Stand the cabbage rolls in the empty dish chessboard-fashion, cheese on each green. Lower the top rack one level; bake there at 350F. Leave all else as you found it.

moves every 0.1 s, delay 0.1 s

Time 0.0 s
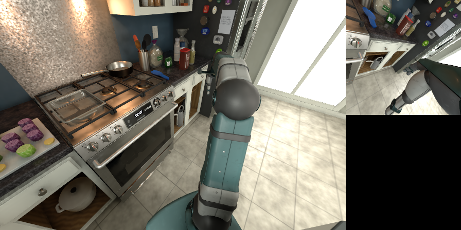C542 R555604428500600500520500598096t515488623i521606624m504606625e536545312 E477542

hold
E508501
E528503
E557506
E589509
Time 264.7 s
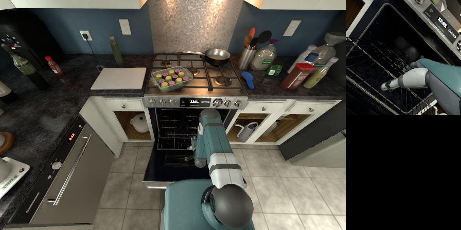C550 R541744373499591542503458591083t537507626i524606624m506603624e545622346 E500550

Rt488488497
Rt493495498
hold
R500490500498502504500t498512501i500488501m500488500
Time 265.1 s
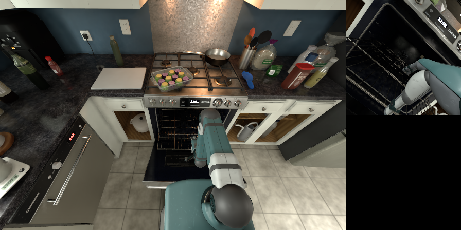C550 R541744373499591542503458591096t516488623i524605625m506606625e545622346 E500550

R499473501495506510500t500517502
R497459502493509516500t500515501i500488500m500488500
R496450502492512520500t500512500i500491499m500488500
R496446501491514521500t500511500i500490500m500488500
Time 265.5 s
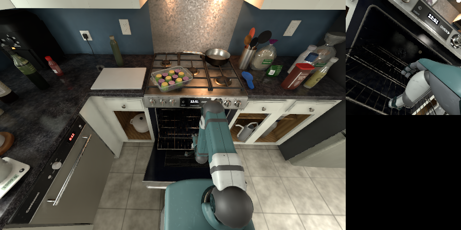C550 R540731373487592536519466592073t515504625i524591626m506593625e545609346 E500550

R496445501490515521500t500513500i500488500m500488500
R496446501490515520500t500511500i500488500m500488500
R496446501490516519500t500509500i500489500m500489500
R495446502491517519500t500506499i500496499m500495499
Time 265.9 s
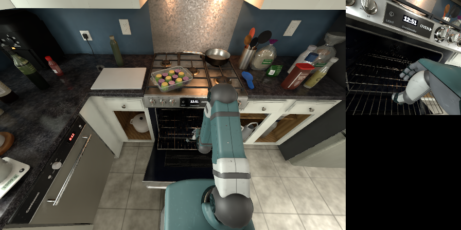C550 R537707373466590528546490588044t515518625i524576625m506577625e545580337 E500550

R495446502491517519500t500501500i500497500m500496500
R495445501490517518500t500506499i500496499m500496499
R495445500490517517500t501518495i499489498m500490497
R494446501490518516500t500506499i500497500m500497499
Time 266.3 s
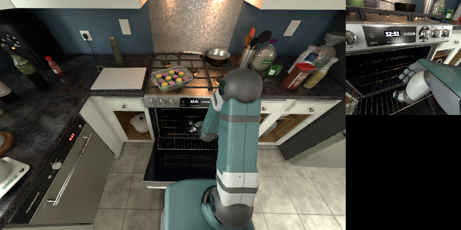C550 R534683373450582527567517573031t515524624i524570625m506570625e544554317 E500550

R494446503489519516500t500494501i500503501m500503501
R493447507489521516500
R491449512489523516500
R489453520488525516500
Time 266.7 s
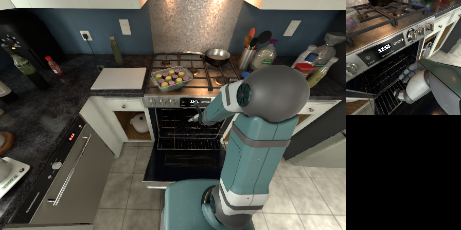C550 R531660376440573533577544545032t515524624i523570625m506571625e543540294 E500550

R487458529487527516500
R486463535487529515500
R485467539488530514500
R484468541488531512500
